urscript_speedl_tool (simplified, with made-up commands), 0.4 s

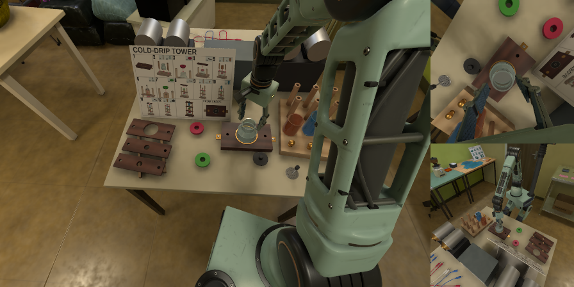R 133 568 441, 0 100 0, -78 0 62, 69. Base. Camera 696, 0 86 51, 100 0 0

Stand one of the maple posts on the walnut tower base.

speedl(in_tool([-0.143, -0.070, -0.111, -0.01, -0.01, 0.14]), a=5)
rq_move(128)
set_base([0.000, 0.000, 0.000])
